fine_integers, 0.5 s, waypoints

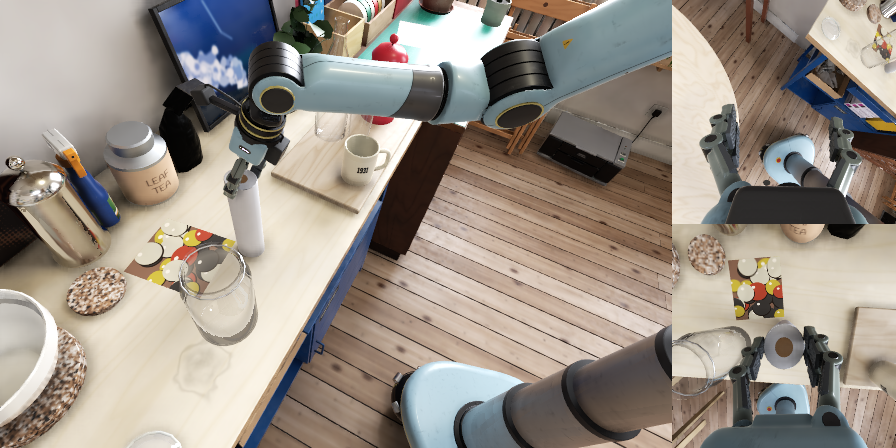R 577 -499 1014, 26 -22 -94, -63 -78 0, 50. L 487 255 1065, 44 -40 -80, -27 -91 30, 104. Camera 603 -40 1482, -27 -55 -79, -94 32 10
57672,-49874,101400,28129,-9948,4935,5027,48680,25471,106474,26582,-2682,7144,10400

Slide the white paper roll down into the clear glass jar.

57621,-49899,102499,28141,-9963,4935,4131,48693,25487,106473,26581,-2682,7148,10400
